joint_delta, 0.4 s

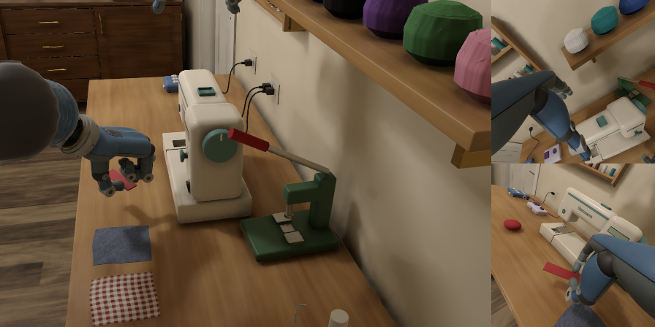R joints 97 7 65 107 37 56 -79, 588 188 89, 8 15 -99, 89 44 14, 7, tips 29 52 176, 32 98 178, 11 71 102, -18 68 91. L joints 156 7 -2 85 -3 -34 -4, 785 339 491, 0 0 -100, -100 0 0, 154, tips 26 17 196, 37 -167 198, 7 -168 200, -22 -169 194. Torso joints 241. Camera 606 -824 739, 23 83 -51, 97 -24 4

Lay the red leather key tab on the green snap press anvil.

R495593481542445547572493t502514494i502487494m500500500r500500500 L499500499502500503500500 T502
